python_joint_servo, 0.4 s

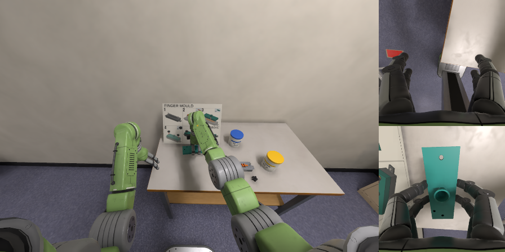R joints -17 35 42 20 141 118 -29, 635 -25 77, 1 0 -100, -99 -11 -1, 50, tips 18 -32 146, 18 33 146, -18 33 146, -18 -32 146. L joints 8 -25 91 50 111 158 -157, 467 252 138, 0 0 -100, 16 -99 0, 126, tips 18 74 147, 18 -74 147, -18 -74 147, -18 74 147. Torso joints 739. Base. Camera 119 3 743, 74 1 -67, 2 -100 0
right.servo_j([-0.300, 0.609, 0.729, 0.342, 2.452, 2.053, -0.504])
right.gripper.move(0.050)
right.move_thumb(0.018, -0.032, 0.146)
right.move_index(0.018, 0.033, 0.146)
right.move_middle(-0.018, 0.033, 0.146)
right.move_ring(-0.018, -0.032, 0.146)
left.servo_j([0.138, -0.432, 1.591, 0.872, 1.943, 2.754, -2.748])
left.gripper.move(0.126)
left.move_thumb(0.018, 0.074, 0.147)
left.move_index(0.018, -0.074, 0.147)
left.move_middle(-0.018, -0.074, 0.147)
left.move_ring(-0.018, 0.074, 0.147)
torso.move(0.739)
base.move(0.000, 0.000, 0.000)

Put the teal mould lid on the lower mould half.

right.servo_j([-0.146, 0.317, 1.116, 0.376, 2.323, 2.266, -0.748])
right.gripper.move(0.035)
right.move_thumb(0.018, -0.009, 0.139)
right.move_index(0.018, 0.001, 0.136)
right.move_middle(-0.018, 0.000, 0.135)
right.move_ring(-0.018, 0.001, 0.134)
left.servo_j([0.138, -0.430, 1.589, 0.872, 1.943, 2.753, -2.747])
